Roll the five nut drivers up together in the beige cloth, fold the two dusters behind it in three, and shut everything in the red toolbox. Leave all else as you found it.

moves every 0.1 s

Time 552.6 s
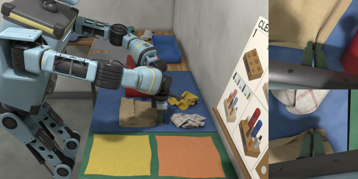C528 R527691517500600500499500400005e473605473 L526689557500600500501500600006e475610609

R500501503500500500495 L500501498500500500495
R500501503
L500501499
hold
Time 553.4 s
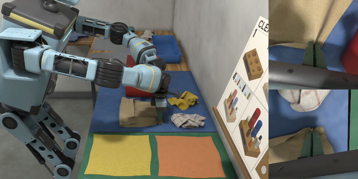C528 R527689518502600500499500400002e473603471 L526687557502600500501500600003e475608610

R495480499500501494500 L496482501500500494500
R493479499500501494500 L494482501499500494500
R492478499500500494500 L493482501499501494500
R490479500500500493500 L491482500500501494500
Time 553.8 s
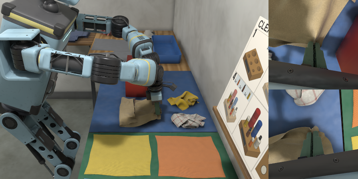C528 R524678518513599500499500400002e471596464 L523678557513599499502500600003e476601618

R488480500500501493500 L489482500500500494500
R486481500500501493500 L488483500500500493500
R485482500500500493500 L487484501500500493500
R483484501500500493500 L486486502500500494500
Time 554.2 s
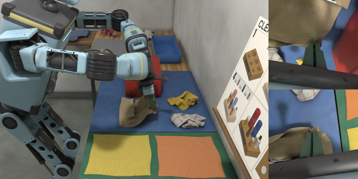C528 R518670518524597500498500400002e468590458 L518671557523597499502500600003e477594624

R482485501500501493500 L485487502500501493500
R481487502500501494500 L484489502500501493500
R481489502500500494500e495489492 L483490503500500493500
R480491502500500493500e495490492 L482492503500500494500
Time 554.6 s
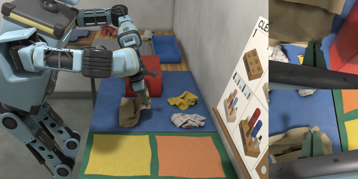C528 R511665519532595499497500400002e466585453 L512667558532595499503500600003e476589628

R478492502500500492500e496492495 L481493503500500493500
R478494502500501492500e497496496 L481495502500501493500
R478496502500501493500 L481497503500501493500
R478499502500500493500 L481499503500500493500
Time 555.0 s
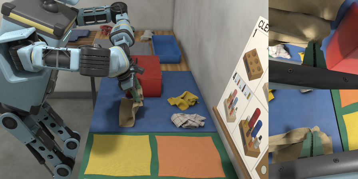C528 R501662520543590499497500400002e464583451 L504664559542591498504500600003e475586631

R477501502500500493500 L480501503500500493500
R477504502500501493500 L481502503500500492500
R478505502500501492500 L481504503500501492500
R480507503500500492500 L482506503500501493500
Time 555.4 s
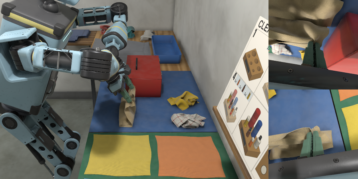C528 R490664521554584498496500400002e465586452 L494665560554584498504500600003e476586630

R480509503500500492500 L483507503500500493500e502504493
R481511503500501492500 L484509503500500492500
R482512502500501492500e508516515 L484511502500501492500
R483514502500500492500 L486512502500501492500
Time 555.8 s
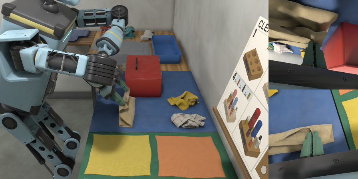C528 R482669522564577497495500400002e468593456 L488669561563577497505500600003e476589627

R485516502500500492500 L487513502500500492500
R487518501500501492500 L489515501499500492500
R489518501500501493500 L490516500499501493500
R490518501500501494500e505518520 L491515501500501494500
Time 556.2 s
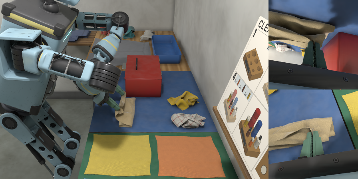C528 R477676522571570496495500400002e470603463 L484675562571571496506500600003e477597622

R490517500499500495500e509502531 L491513501500500494500
R490514500499500496500e510494536 L490511501500500496500
R490510499500500497500e508495532 L490509500500500497500
R491508499500501498500e505500525 L491507500500500498500
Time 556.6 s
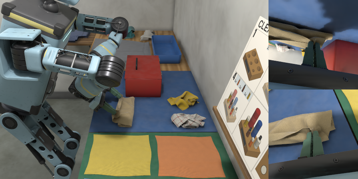C528 R472682523576565496495500400002e474603476 L479681562575565496506500600003e476603617

R492505499e503501518 L492505500500500498500
R496502500500500499500e501501510 L496501500
L498501500
hold
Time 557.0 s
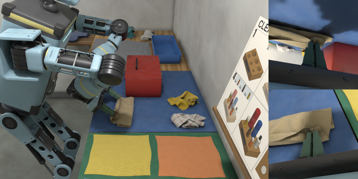C528 R471683522577564496494500400002e475604481 L477681562576564496506500600003e476606615

hold
hold
R500499500500500500522 L500499500500500500521
R500498500 L500498500
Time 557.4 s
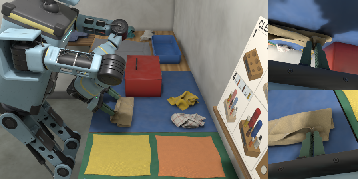C528 R471683522577564496494500400012e475603481 L477681562576564496506500600017e476605615

R500498500 L500498500
hold
hold
hold
hold
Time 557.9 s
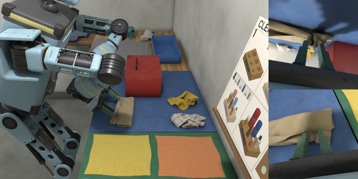C528 R471682522577564496494500400024e475603481 L477681562576564496506500600024e476605615

R497500500500500504500 L497500500
R494500499500500508503 L494499500500500500503
R492500498500500511500 L491499500
R491500498500500513500 L490499500500500500504
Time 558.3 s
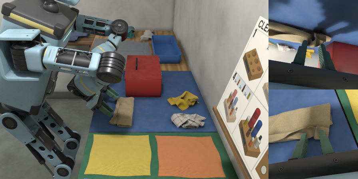C528 R468682522568573496494500400027e474600478 L474680562576564496506500600030e476606614

R492499496500500515500 L490499500500500502500
R493498494500500515500 L491497499500500505505
R496496492501500515500e491482469 L494494498500500508500
R498494490501500515500e487486461 L496492498501500510507
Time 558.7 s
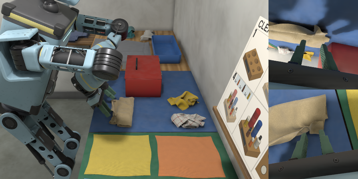C528 R466681519550586497494500400027e472592468 L471678562571571496506500600041e476605615

R501492488500500516503e483488457 L497490497501500513500
R502492487500500515500e482490459 L499490496501500514507
R506491486501500513500e480492462 L500491495501500515500
R509492485500500512500e480496465 L501493493501500515507
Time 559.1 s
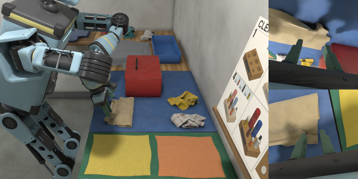C528 R467677514531595498494500400030e464588450 L471675560554584497506500600055e477599621

R513491483500499510500e479498469 L503494491501500515500
R516492482500499508500e480499473 L505497489501500515508
R520493481500499506500e483496479 L505500488501500516500
R523492481500499504500 L506500486500500515507
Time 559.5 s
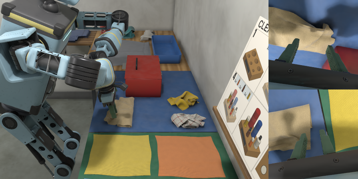C528 R474674507521598499495500400030e456586439 L472673556537593499506499600064e477595624

R524493480500499502500 L507502485500500514500
R525492481500498501500 L508502484500500514506
R523494482 L507503485500500513500
R522494483499499501500 L506503487501500511505
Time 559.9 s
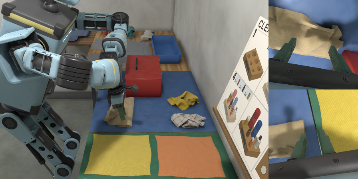C528 R484671499519598500498501400030e451584433 L475674549516599499506500600077e477597622

R520495486499499501500 L506502489501500510500
R517496488500499501500 L505502490500500509503
R514497490 L504501491500500507500
R511497492 L503501493500500505500
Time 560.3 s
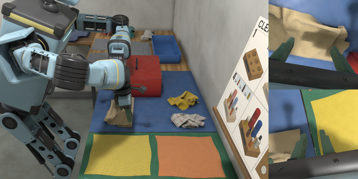C528 R492669493517598500499500400030e449583431 L477675544502600500506500600085e477600619

R506498495 L502500496500500503500
R502499498
hold
hold
L501504500
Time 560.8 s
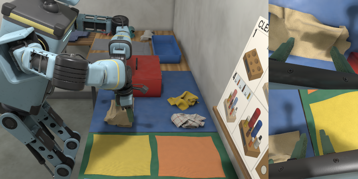C528 R493668492518598500499500400030e448583431 L478675544500600500506500600085e477601618

L502508501
L502510500
L503510500
L503510500
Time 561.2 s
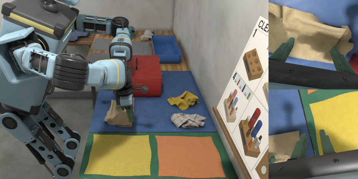C528 R493668492518598500499500400030e448583431 L479678544500600500506500600085e476603618

L503510500
L502509500
L502507500
L501505500
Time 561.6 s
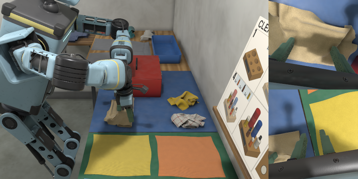C528 R493668492518598500499500400030e448583431 L480683544500600500506500600085e476605617

L501504500
L501503500
hold
hold
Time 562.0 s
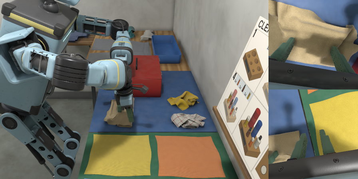C528 R493668492518598500499500400030e448583431 L480684544500600500506500600085e476606617

hold
L500501500
hold
L502501500
L505501500
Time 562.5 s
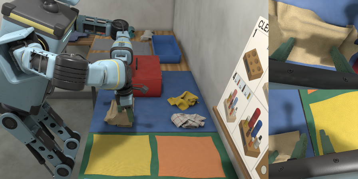C528 R493668492518598500499500400030e448583431 L480684544500600500506500600085e476606617

L507501499
L509500499
L510500499
L510500499
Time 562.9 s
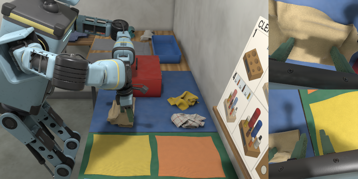C528 R493668492518598500499500400030e448583431 L484684544500600500506500600085e476606616

L509501499
L509501500
L506500500
hold
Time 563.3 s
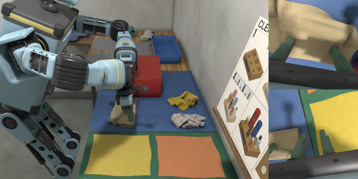C528 R493668492518598500499500400030e448583431 L488684543500600500506500600085e476606616

hold
hold
L503501500
L506501500
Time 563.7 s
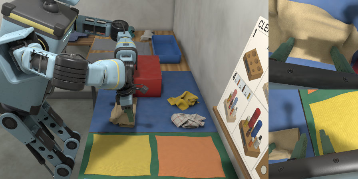C528 R493668492518598500499500400030e448583431 L488684543500600500506500600085e476606616

L509500499
L511500499
L513501499
L514501499
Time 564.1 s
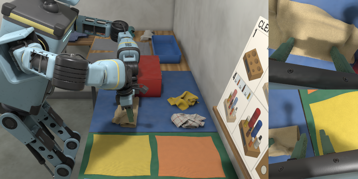C528 R493668492518598500499500400030e448583431 L493684543500600500506500600085e476607614

L514500499
L514500499
L514501499
L514501499
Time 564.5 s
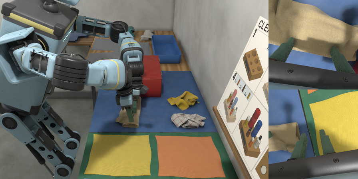C528 R493668492518598500499500400030e448583431 L499684543500600500506500600085e476607612

L513501499
L513501500
L512501500
L510501500
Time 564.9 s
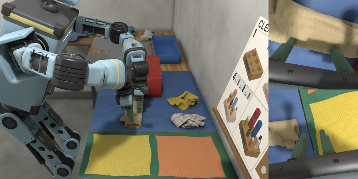C528 R493668492518598500499500400030e448583431 L504684542500600500506500600085e475608610

L507501499
L505501500
L503501500
hold
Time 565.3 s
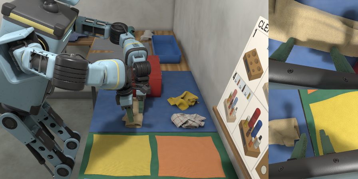C528 R493668492518598500499500400030e448583431 L506684542500600500506500600085e475608609

hold
hold
L498496501
L495492501
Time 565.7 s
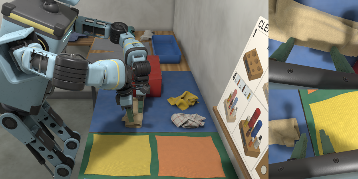C528 R493668492518598500499500400030e448583431 L506684542500600500506500600085e475608610

L489492501
L482495501
L479498501
L480500501
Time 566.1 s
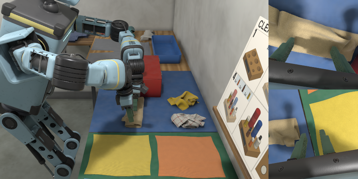C528 R493668492518598500499500400030e448583431 L499681543500600500506500600085e476606613

L482502501e501496503
L485504501
L491506500
L497508500
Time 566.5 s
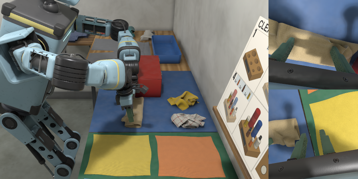C528 R493668492518598500499500400030e448583431 L493683543500600500506500600085e476605614

L502506500
L504502500
L506501499
L509501499
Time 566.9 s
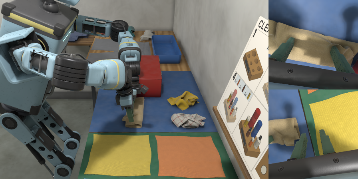C528 R493668492518598500499500400030e448583431 L495684543500600500506500600085e476606613

L511501499
L513501499
L515501499
L515501499
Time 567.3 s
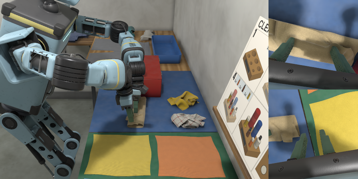C528 R493668492518598500499500400030e448583431 L501684542500600500506500600085e476607611

L516501499
L516502499
L516501499
L515501499
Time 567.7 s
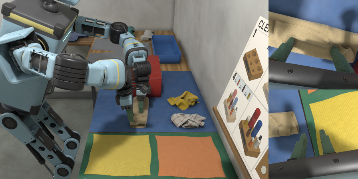C528 R493668492518598500499500400030e448583431 L506684542500600500506500600085e475607609

L515502499
L516502499
L516502499
L516502499
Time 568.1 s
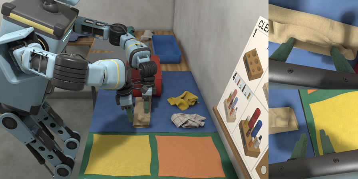C528 R493668492518598500499500400030e448583431 L513684542500600500506500600085e474608605

L517502499
L518502499
L514502499
L508501500
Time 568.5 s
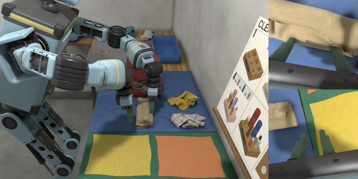C528 R493668492518598500499500400030e448583431 L520684541499600500506500600085e473610599

hold
hold
L500501500
hold
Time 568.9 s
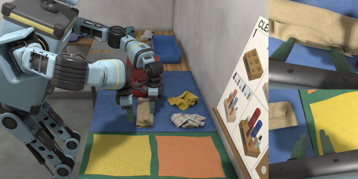C528 R493668492518598500499500400030e448583431 L520684541499600500506500600085e473610599

R500500500500500500507 L500500500501500500494
L500492501
R500501501500500500510 L498483503500500499490
R502502507500500501500 L493477509500500499493
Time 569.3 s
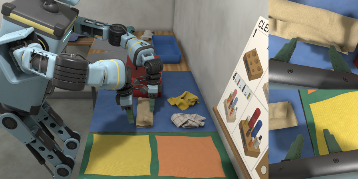C528 R493669492517598500499500400047e448583431 L520680542500600500506500600072e474608601

R503504515500500502510 L487477516500500500488
R505506520500501503500 L482477521
R505508522500502503508e519500521 L480478524500500501492
R506508524500502503500 L478479524
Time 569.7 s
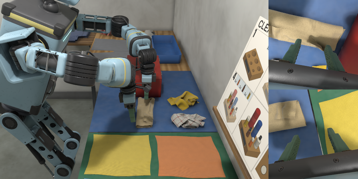C528 R495671501513599500497500400065e455583438 L512670551500600500506500600055e477600616

R506508525500501503506 L478480523500500501494
R506509527500501503500 L476481523
R507508528500501503504 L476480522500500500496
R507509531500501503500 L475480522
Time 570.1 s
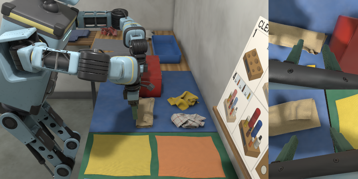C528 R498675512508600500495500400075e463586449 L502661561501600500506500600045e476594630

R507509533500500503504 L475481522500500501496
R508509533500500503500 L474481521
R508510534500501503503e515507534 L474481520501500501497
R508510534500501502500 L474481520e492486523
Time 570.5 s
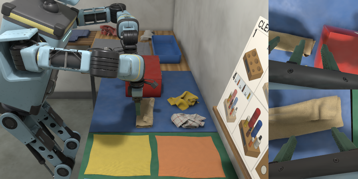C528 R502679527504600499494500400082e470590463 L491653570500600500506500600038e473588642

R507510532500500502500 L475483520500500501497e491486522
R506508527501500502500 L477484518
R505509521501500502503 L479487516500500501497
R504509514 L483488515
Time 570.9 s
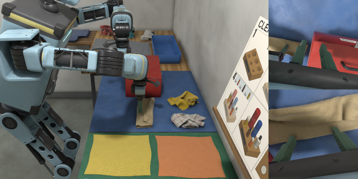C528 R504683538501600500494500400085e474594475 L481647577500600500506500600032e469583652

R502509509500500501500 L485491513
R501508504 L488494511
R501506501 L491495509
R500504499 L495497505
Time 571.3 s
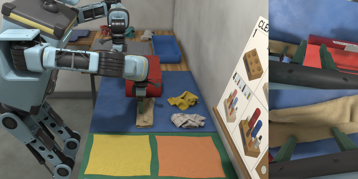C528 R505686540500600500494500400085e475597478 L476644582500600500506500600032e466582657

R499503499 L498499502500500500497
L500501500500500500497
hold
L501500500
hold
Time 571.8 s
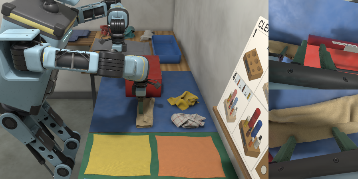C528 R505686539500600501494501400085e474597477 L476644582500600500506500600029e466582658

hold
hold
R501502499
R504502499
R507502499
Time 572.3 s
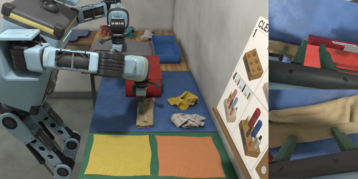C528 R505686539500600501494501400085e475597477 L476644582500600500506500600029e466582658

R508502499
R510502499
R513501499
R514501499
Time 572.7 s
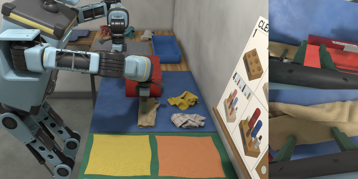C528 R509686539500600501494501400085e475598479 L476644582500600500506500600029e466582658

R515501499
R515501499
R516501499
R516501499
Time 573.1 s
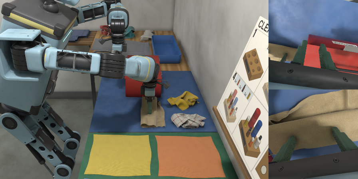C528 R516686539500600500494500400085e475600482 L476644582500600500506500600029e466582658

R515501499
R515501499
R515501499
R515501500
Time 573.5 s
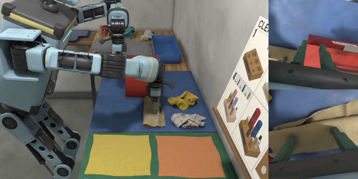C528 R522686538500600501494500400085e475602485 L476644582500600500506500600029e466582658

R515501500
R515501499
R515501499
R513501500
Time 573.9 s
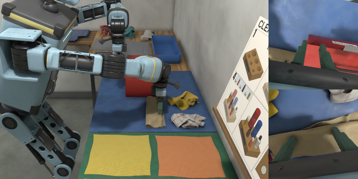C528 R529686538500600500494500400085e475604490 L476644582500600500506500600029e466582658

R511500500
R507500500
R505500499
hold
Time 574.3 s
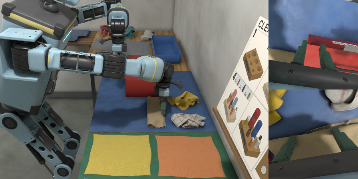C528 R532686538500600500494500400085e475605493 L476644582500600500506500600029e466582658

hold
R500500501
hold
hold
